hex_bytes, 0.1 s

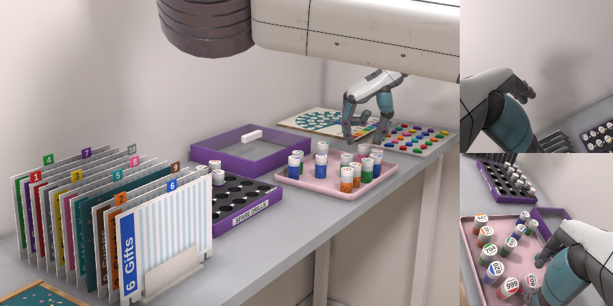R 313 448 1403, 0 100 0, -100 0 -1, 24, tips 22 28 153, 23 89 154, 9 54 93. L -91 0 1068, 0 100 0, 82 0 -57, 119, tips 22 14 152, 30 -130 154, 6 -130 154. Camera 1325, 0 33 94, 100 0 0

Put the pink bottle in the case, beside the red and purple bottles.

7FB80084B800800800DA48008008008008008008008008007FF800800800800800000800800800800800800800800800
